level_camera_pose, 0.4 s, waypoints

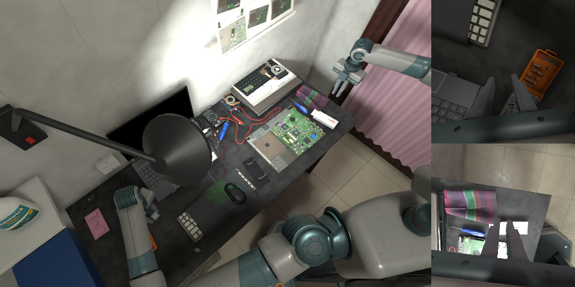R 539 983 790, 0 100 0, 64 0 -77, 13. L -312 1025 220, 2 100 0, -37 1 -93, 36. Base. Camera 1131, -5 88 47, 100 5 0
R635746447500600500564500423013 L422756305502600500463501407036 B500500500

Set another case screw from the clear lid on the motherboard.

L398772304500600500448500414036
